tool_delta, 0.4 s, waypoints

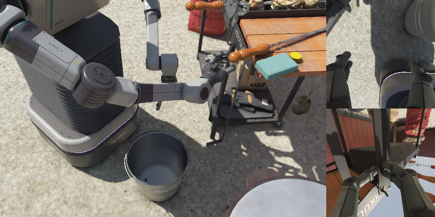R 264 774 887, 60 0 80, -80 0 60, 6, tips 0 -13 145, 12 11 146, -12 11 147. L 30 1070 926, 0 100 0, -66 0 -75, 126, tips 0 75 145, 12 -74 147, -12 -74 147. Camera 1378, 0 78 63, 100 0 0

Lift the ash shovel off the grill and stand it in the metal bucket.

R500500500500500501494t500528484i500476487m500477488 L500500500500500500500
